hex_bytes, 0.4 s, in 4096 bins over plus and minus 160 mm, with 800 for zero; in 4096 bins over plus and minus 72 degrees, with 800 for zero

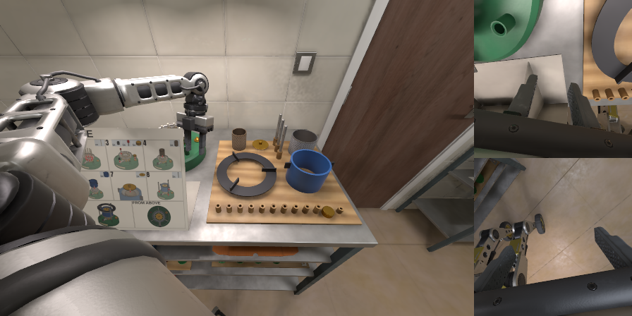R 432 265 -115, 0 100 0, 84 0 -54, 110. L -147 340 436, -12 95 -27, 92 0 -39, 44. Base. Head 33 41. Camera 479, 0 66 75, 100 0 0

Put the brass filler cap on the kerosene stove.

80080080080080080000092EC5C84D83C87B8EF9AB800800800800800
